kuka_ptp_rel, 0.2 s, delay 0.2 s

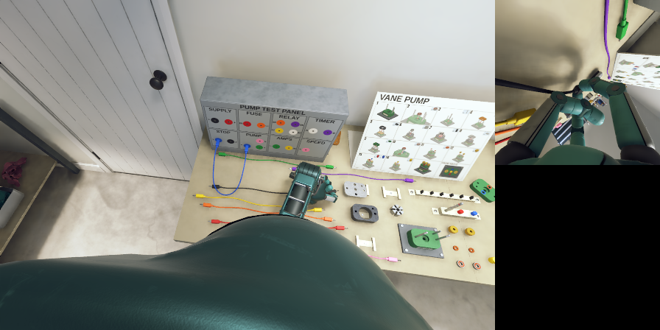R joints 7 13 75 -8 -81 52, 516 -156 872, 41 -65 -64, 34 -55 77, 20, tips 0 29 105, 10 6 148, -12 7 150. Torso joints 811. Base. Head 18 61. Camera 93 21 1688, 47 15 -87, 32 -95 0

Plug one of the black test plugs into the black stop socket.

PTP_REL {A1 5.50, A2 0.25, A3 6.98, A4 0.82, A5 -6.05, A6 -9.19}
GRIP(5.7)
